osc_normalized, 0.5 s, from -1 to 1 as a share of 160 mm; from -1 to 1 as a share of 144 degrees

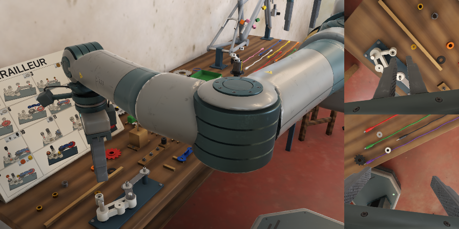R 326 -500 1009, 0 0 -100, -56 -83 0, 128. L 456 599 868, -1 -1 -100, 82 -57 0, 20. Base. Camera -7 1002 1323, 49 -74 -46, -83 -55 0

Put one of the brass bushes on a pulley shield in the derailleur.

[0.001, 0.002, 0.001, 0.000, 0.000, 0.000, -1.00, 0.458, 0.450, -0.153, 0.001, -0.001, -0.261, 0.68, 0.000, 0.000, 0.000]
